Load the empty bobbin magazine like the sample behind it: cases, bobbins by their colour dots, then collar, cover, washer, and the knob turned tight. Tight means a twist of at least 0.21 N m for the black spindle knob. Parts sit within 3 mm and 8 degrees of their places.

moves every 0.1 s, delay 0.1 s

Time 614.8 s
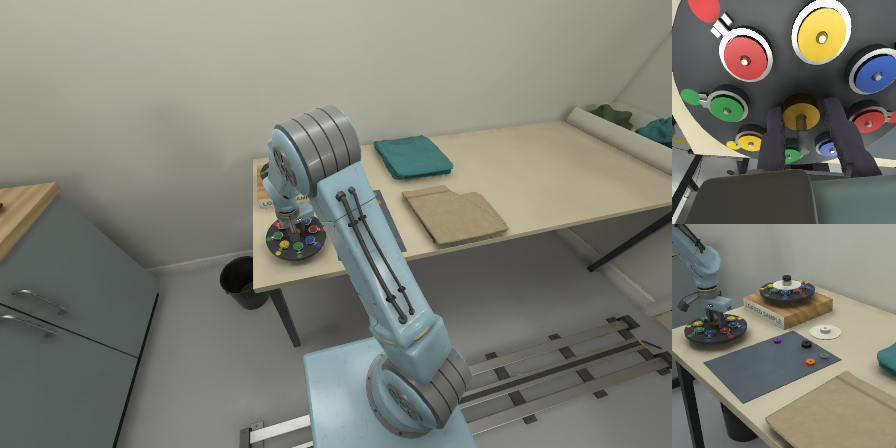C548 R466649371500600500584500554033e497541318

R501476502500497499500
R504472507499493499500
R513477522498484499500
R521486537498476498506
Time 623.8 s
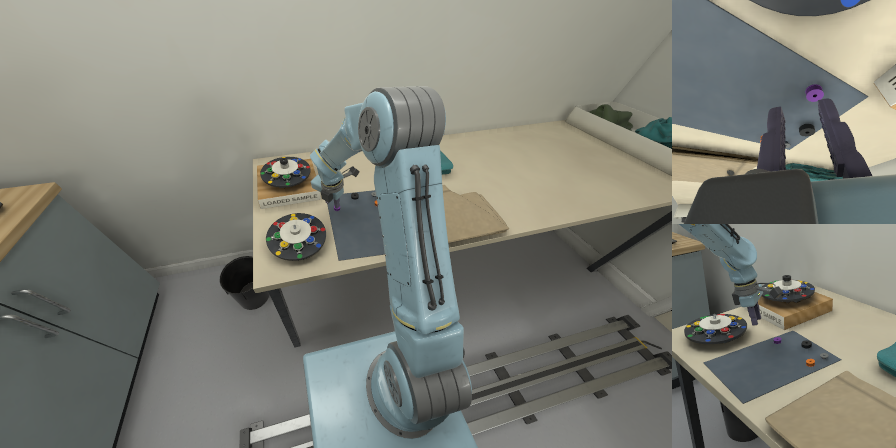C548 R507639398509599512420500560029e528539331

R539505532497500502500
R540506532497500503500
R540507532498500503500
R540508532498500502500
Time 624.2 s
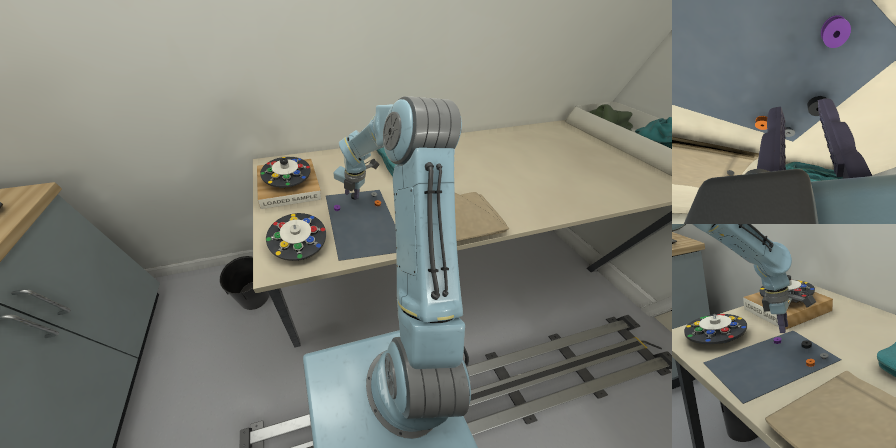C548 R525642412505600508420500560029e539547341

R538510531497500502500
R537513530497500502500
R531515525498500502500
R524517520498500502500
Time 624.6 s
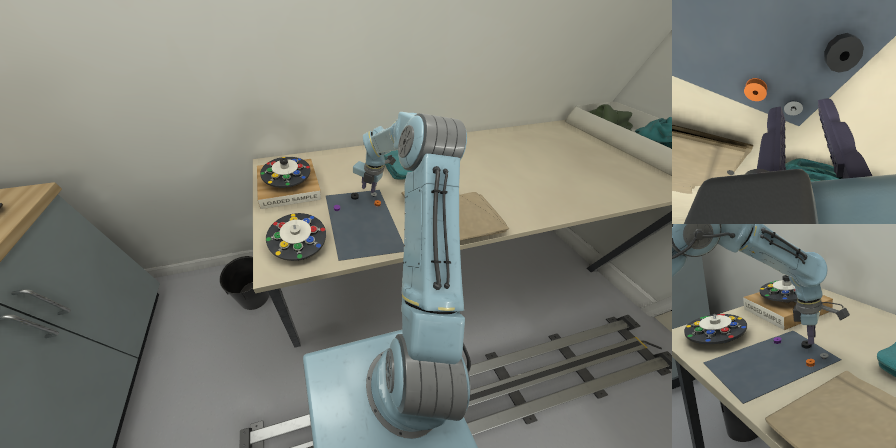C548 R540647425502600504420500560029e549558350

R515516513497500502500
R507514507497500502500
R503508502
hold
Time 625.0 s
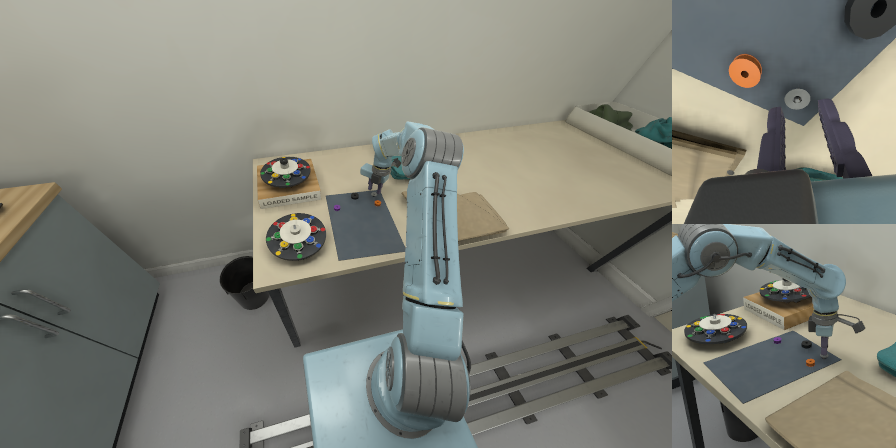C548 R545653428500600500420500560029e552566354

hold
hold
R499504500
R498508500
R499509500
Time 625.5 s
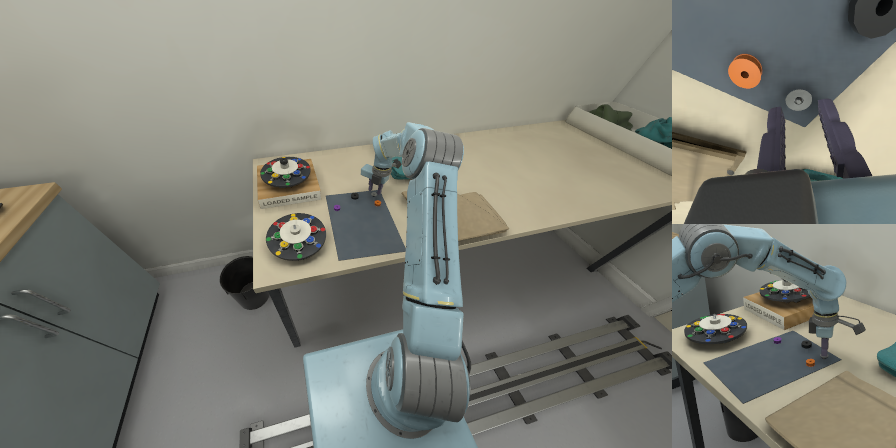C548 R545654428500600500420500560029e552566355

R500507500500500500497
R500504500
R499501501
hold
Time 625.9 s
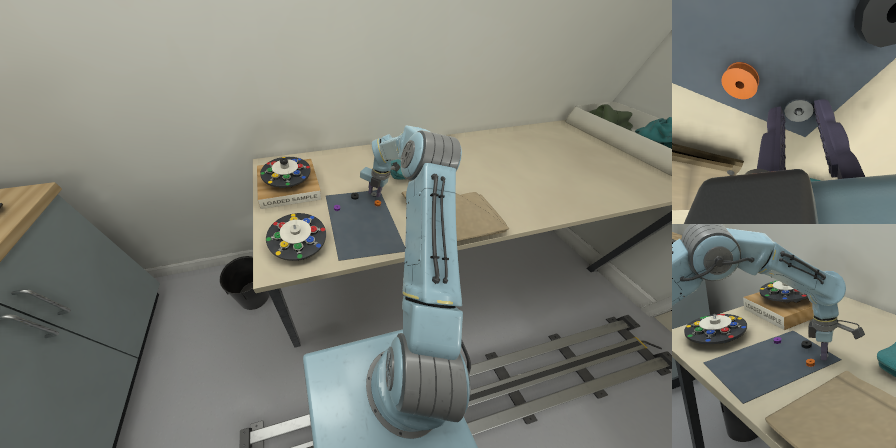C548 R545657428500600500420500560026e552567355

R499500500500500500474
R500500500
hold
hold
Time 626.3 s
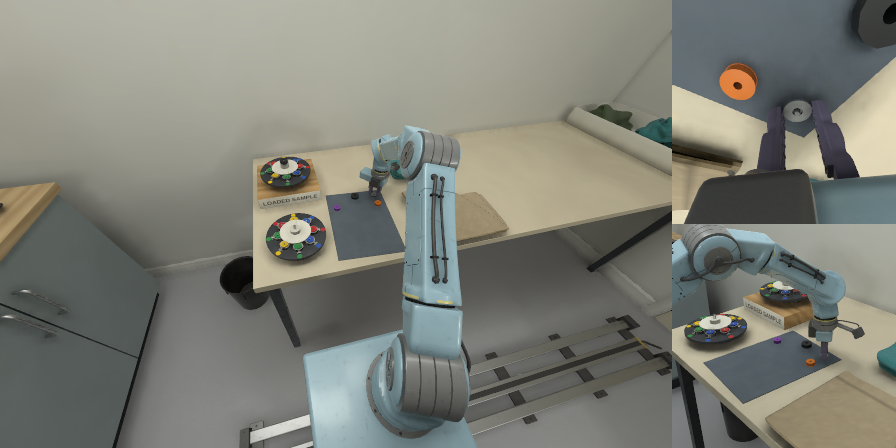C548 R544657428500600500420500560023e552568356

hold
hold
R499496500
R499490499
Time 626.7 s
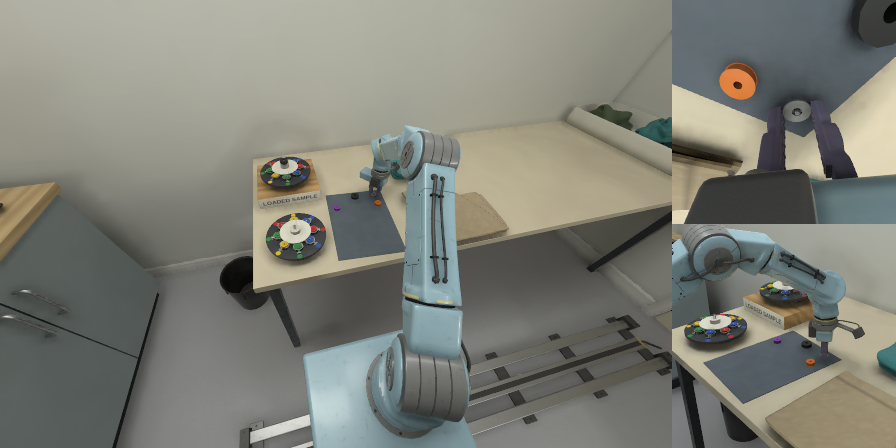C548 R544656428500600500420500560023e551567355

R495483496
R489478491
R479476483
R470478476
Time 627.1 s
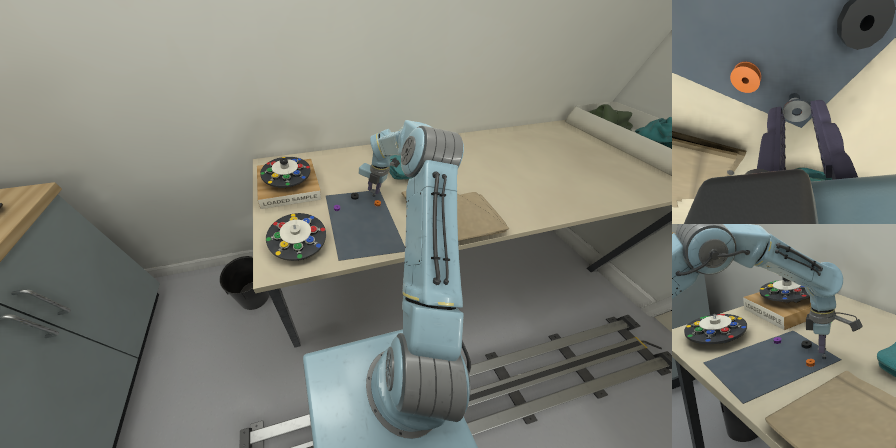C548 R541649426500600500420500560023e549560351

R464482472
R461486470e478474480
R461489468
R460491468
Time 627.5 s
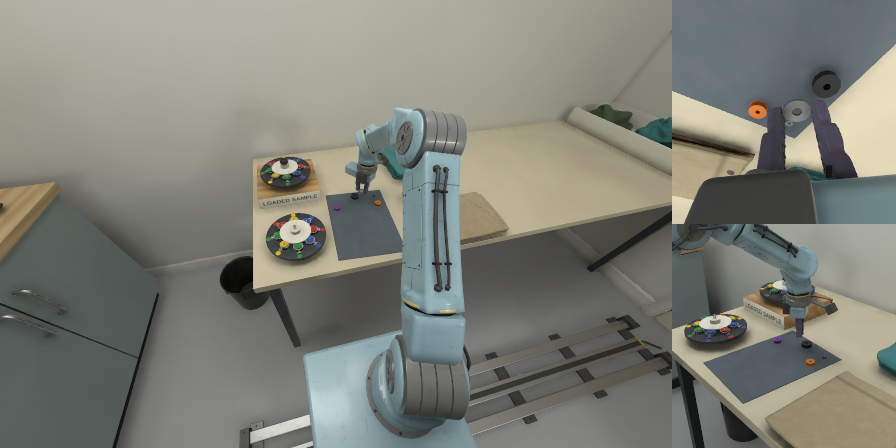C548 R525641413500600500420500560023e541548342

R461493469
R460494469
R459494468
R460495468
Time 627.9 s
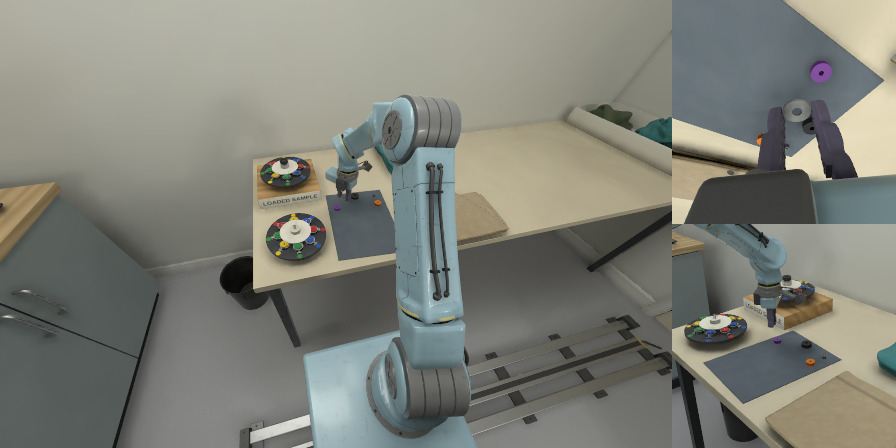C548 R508638400500600500420500560023e533541335

R459497467
R460498468
R460498468
R460499469
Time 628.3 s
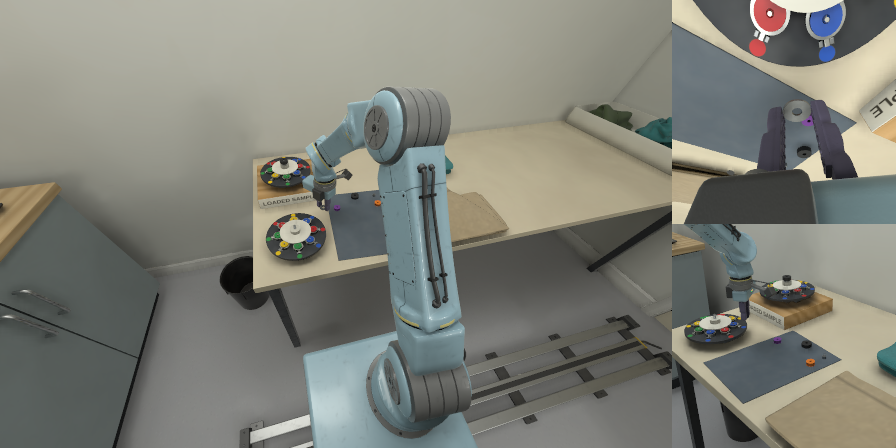C548 R490637386500600500420500560023e524537328

R464500472
R469501476
R476501481
R483502487
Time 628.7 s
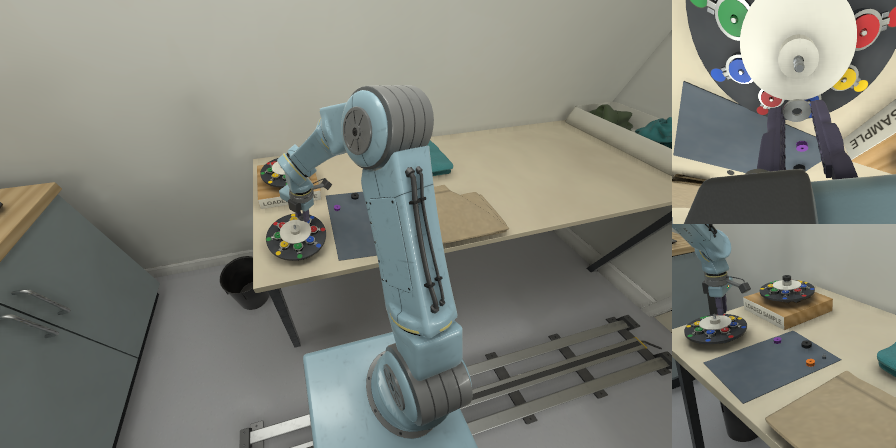C548 R475637374500600500420500560023e517536324

R490502492
hold
hold
hold
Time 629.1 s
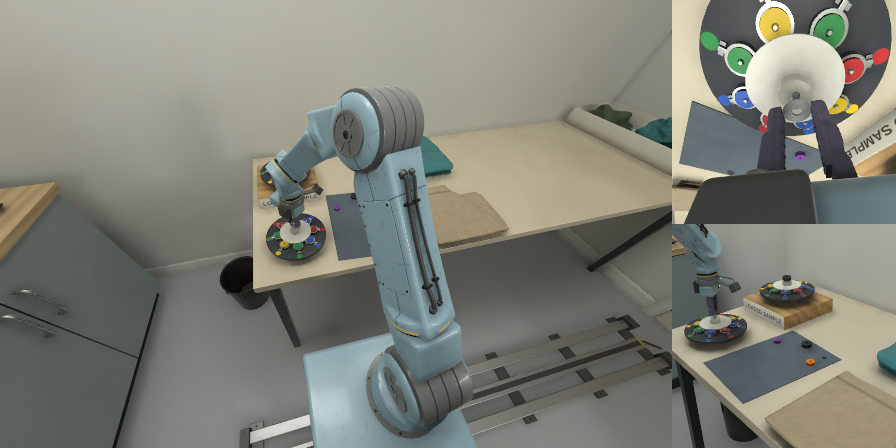C548 R471637371500600500420500560023e516536323

R500503501
R501506501
R501508501
R500509500
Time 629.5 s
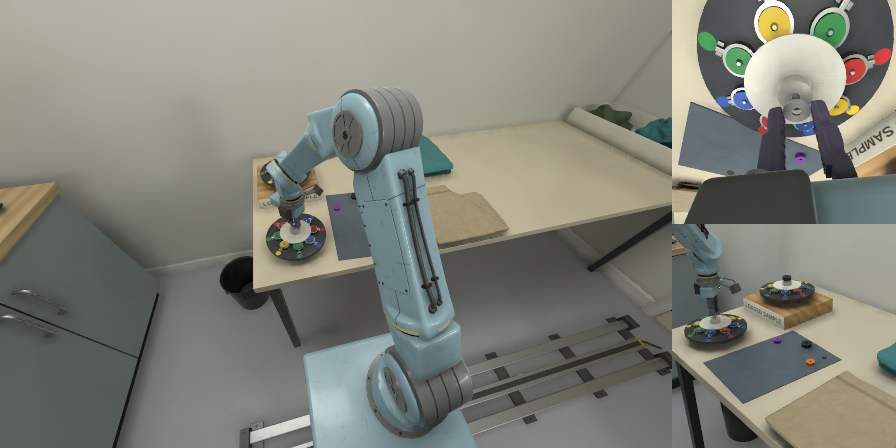C548 R472639372500600500420500560023e516537324

R500509500
R500509500
R500505500
hold
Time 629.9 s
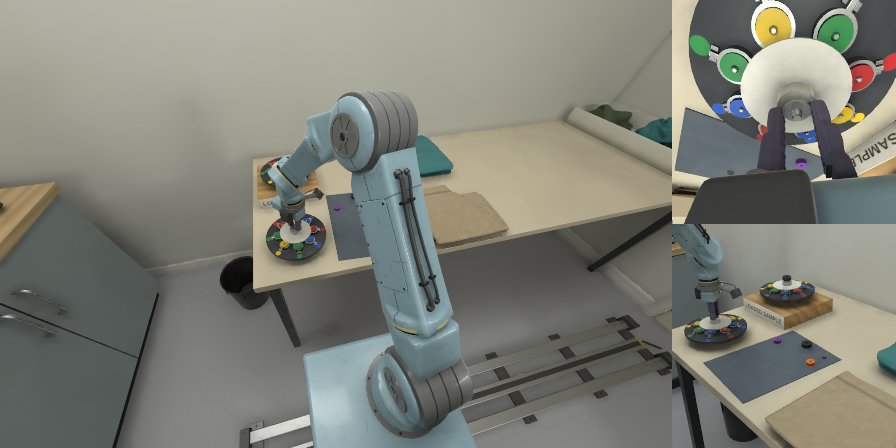C548 R472643372500600500420500560023e515538326

hold
hold
R500500500500500500510
R500500500500500500504
hold
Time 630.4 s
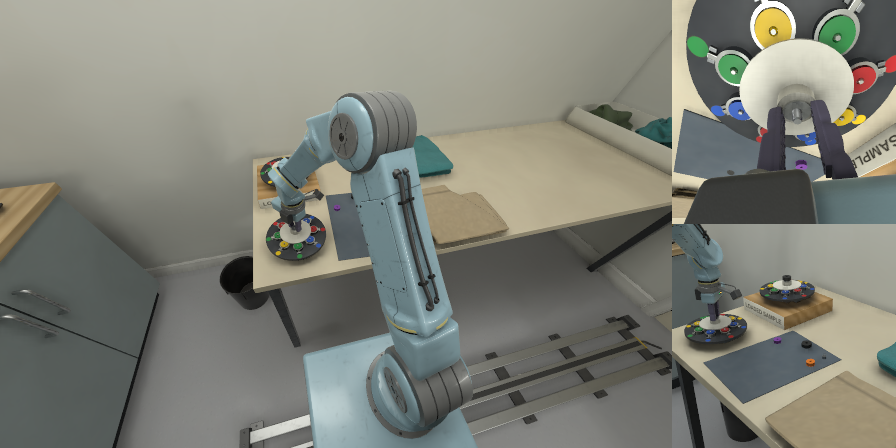C548 R472643372500600500420500560025e515538326

hold
R501496501
R502490501
R509489507
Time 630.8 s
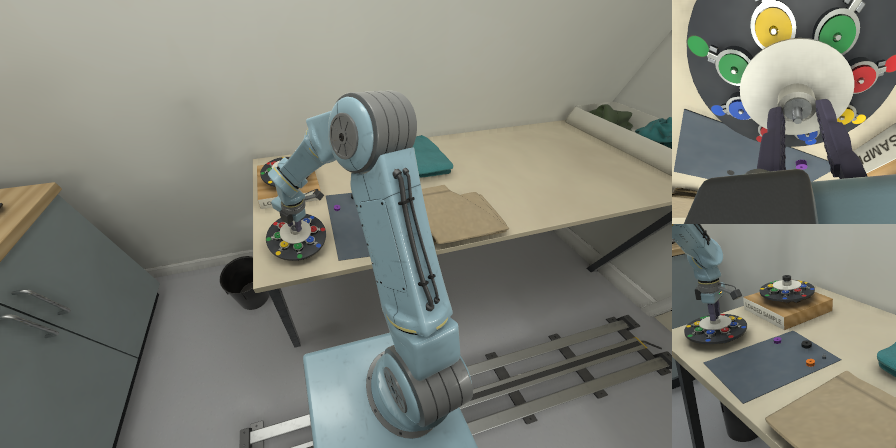C548 R472642372500600500420500560027e516537325

R519493517
R528497528500500500509
R533499534
R538501537
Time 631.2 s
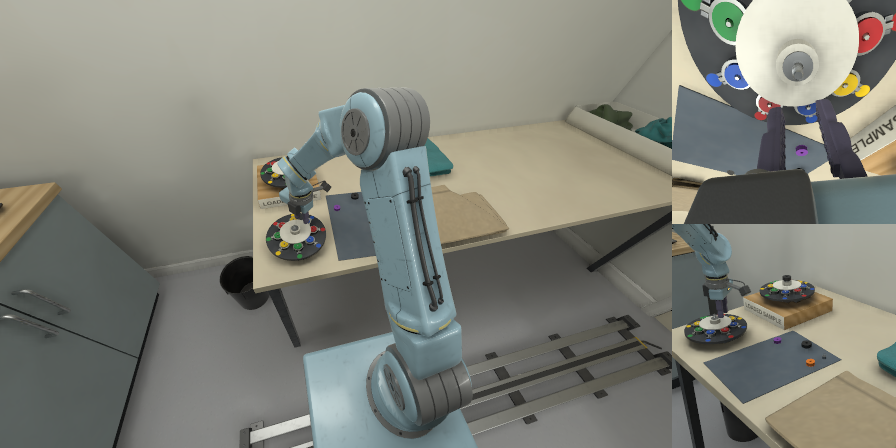C548 R481639380500600500420500559031e522538329

R539502538
R539503538500499500500
R537504538e515514518
R538505538
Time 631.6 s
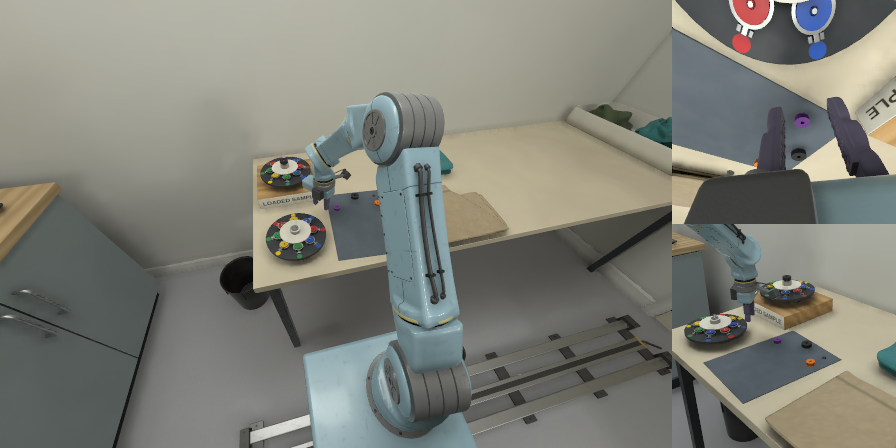C548 R498640397500600500419500559036e530544337

R538506538
R538508537
R536510536500499500500
R533513533
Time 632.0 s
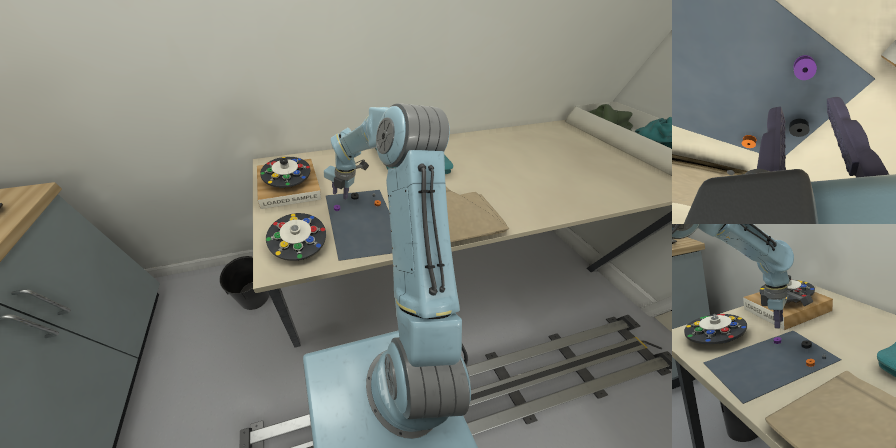C548 R514643413500600500419500559036e537553346

R528516529
R519516521
R511515511
R505511505501499499500
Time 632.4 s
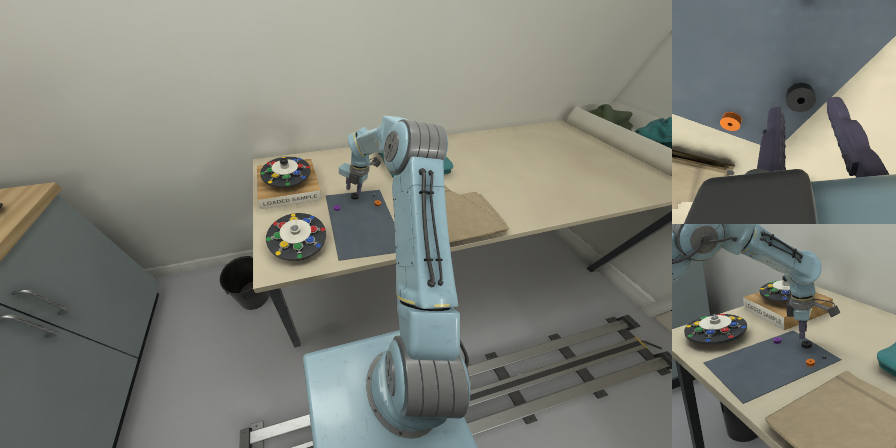C548 R525649424499600499419500558036e541562352

hold
R500501500
hold
hold
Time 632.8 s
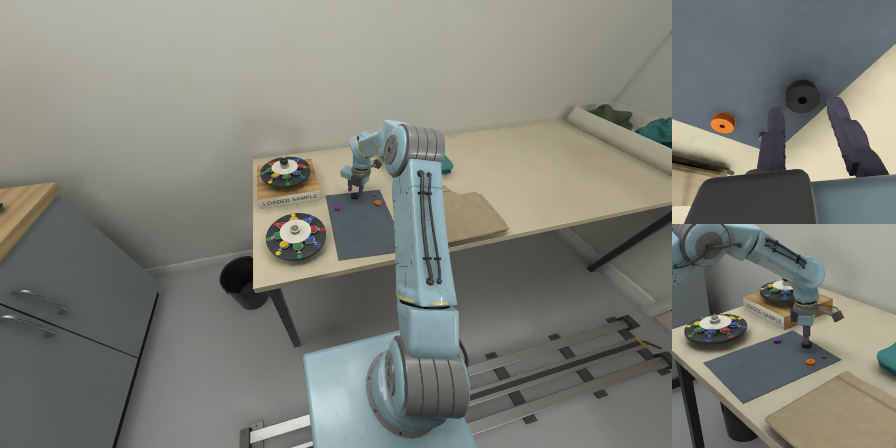C548 R526652424500600500418500558036e541562353

R499504501500501500500
R499509501
R500513500
R500513500
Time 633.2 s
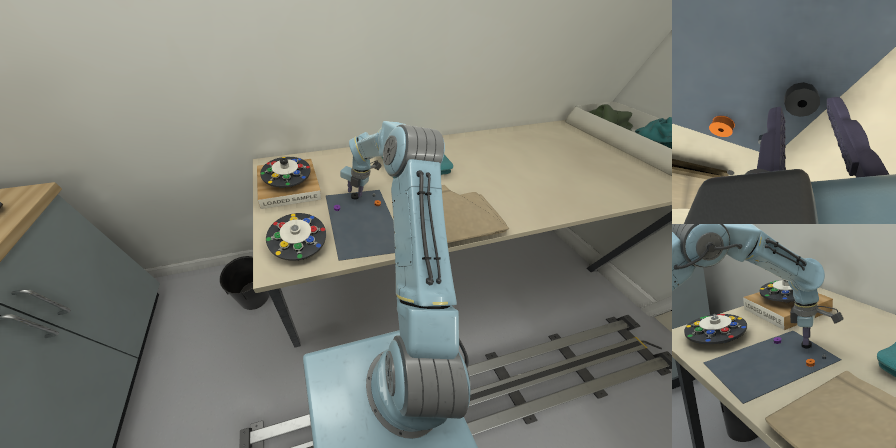C548 R526654425500600500419500559036e541564354

R500509500
hold
hold
R500500500500500501464
